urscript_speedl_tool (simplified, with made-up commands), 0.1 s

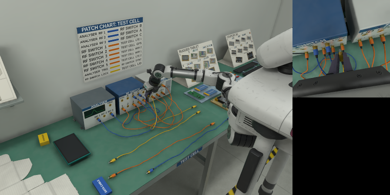R 24 753 1257, -27 90 33, 78 0 63, 13. Base. Camera 1666, 1 52 85, 100 -2 0

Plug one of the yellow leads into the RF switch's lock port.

speedl(in_tool([0.060, 0.019, 0.028, 0.00, 0.00, 0.00]), a=5)
rq_move(255)
set_base([0.000, 0.000, 0.00])
